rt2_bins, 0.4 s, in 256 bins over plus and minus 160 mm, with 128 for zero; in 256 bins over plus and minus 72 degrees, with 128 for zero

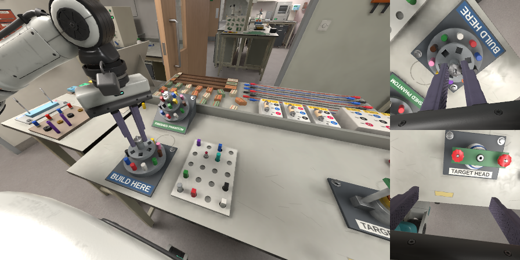R 337 -324 203, 0 0 -100, 0 -100 0, 128. L 325 277 107, 0 0 -100, -85 52 0, 23. Base. Head 21 43. Camera 147 30 381, 68 27 -68, 36 -93 0

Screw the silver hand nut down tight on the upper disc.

0 128 128 128 128 128 128 0 128 128 128 128 128 140 254 128 128 128 128 128
